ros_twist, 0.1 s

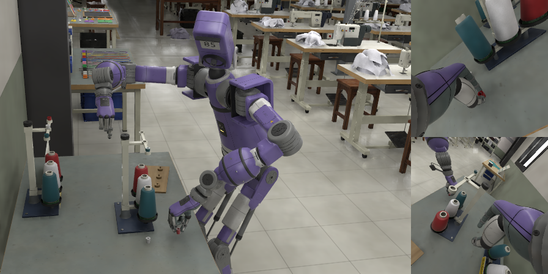R 541 -40 291, 0 0 -100, 32 95 0, 16, tips 15 25 124, 16 68 126, 6 44 74, -10 40 66. L 426 318 35, 0 0 -100, -95 33 0, 1, tips 14 -36 124, 16 -62 125, 7 -44 69, -10 -40 60. Base. Camera 1189 1596 985, -52 -77 -37, -84 53 6

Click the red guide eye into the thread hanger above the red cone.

right_twist: {linear: {x: 0.000, y: 0.000, z: 0.000}, angular: {x: 0.00, y: 0.00, z: 0.00}}
right_gripper: {position: 0.015}
right_thumb: {thumb_x: 0.000, thumb_y: 0.000, thumb_z: 0.000}
right_index: {index_x: 0.000, index_y: 0.000, index_z: 0.000}
right_middle: {middle_x: 0.000, middle_y: 0.000, middle_z: 0.000}
right_ring: {ring_x: 0.000, ring_y: 0.000, ring_z: 0.000}
left_twist: {linear: {x: 0.164, y: 0.040, z: 0.145}, angular: {x: 0.00, y: -0.01, z: -0.31}}
left_gripper: {position: 0.000}
left_thumb: {thumb_x: 0.000, thumb_y: 0.000, thumb_z: 0.000}
left_index: {index_x: 0.000, index_y: 0.000, index_z: 0.000}
left_middle: {middle_x: 0.001, middle_y: -0.001, middle_z: -0.019}
left_ring: {ring_x: 0.000, ring_y: -0.010, ring_z: -0.016}
cmd_vel: {linear: {x: 0.000, y: 0.000}, angular: {z: 0.00}}
